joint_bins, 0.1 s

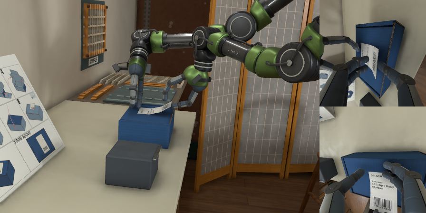R joints 4 41 42 -121 92 -99, 687 -125 908, -1 34 -94, 4 -94 -34, 41, tips 0 -27 145, 12 32 148, -12 29 147. L joints -44 24 77 -3 -98 46, 568 -147 921, 69 2 -72, -72 -3 -69, 19, tips 0 19 146, 12 -17 147, -12 -17 146. Torso joints 688. Base. Camera 446 1099 1209, 12 -96 -24, -99 -14 6

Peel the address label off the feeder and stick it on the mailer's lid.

128 122 141 128 130 135 86 128 128 128 128 128 128 128 128 128 129 128 128 128 128 127 38 128 128 128 128 128 128 128 128 128 128 128 128 128
